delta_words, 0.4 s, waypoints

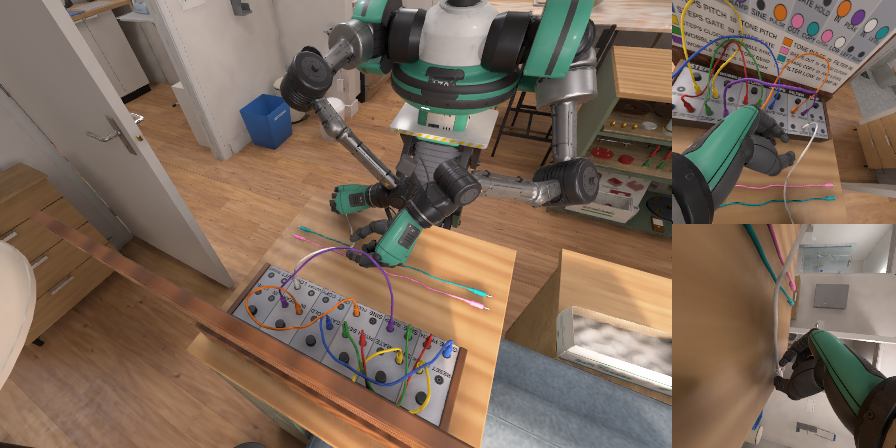R -34 623 650, -27 63 73, -96 -9 -28, 7, tips 13 31 124, 16 63 125, 6 44 74, -10 40 66, -22 39 59. L -4 473 374, -72 56 41, 26 -34 91, 7, tips 15 -31 124, 15 -62 125, 7 -44 75, -10 -40 66, -21 -39 59. Base. Camera 635, -6 73 68, 100 8 0

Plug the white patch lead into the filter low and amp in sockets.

R left 2 down 5 away 2 tipaway 0 open 1t506501501i499497500m500500500r500500500l500500500 L right 0 tipaway 0 open 1t500500501i500500500l499500500 B500500500
